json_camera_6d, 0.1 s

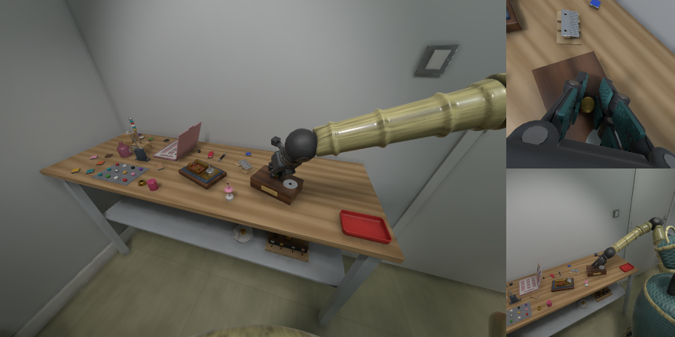R 87 7 658, -17 29 94, 96 -15 22, 20. Head -2 35. Camera 468, 0 -82 -57
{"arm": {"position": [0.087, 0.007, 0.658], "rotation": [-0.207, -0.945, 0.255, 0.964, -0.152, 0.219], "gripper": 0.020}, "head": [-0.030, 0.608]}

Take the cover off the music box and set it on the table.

{"arm": {"position": [0.087, 0.010, 0.660], "rotation": [-0.207, -0.944, 0.255, 0.964, -0.152, 0.220], "gripper": 0.012}, "head": [-0.029, 0.608]}
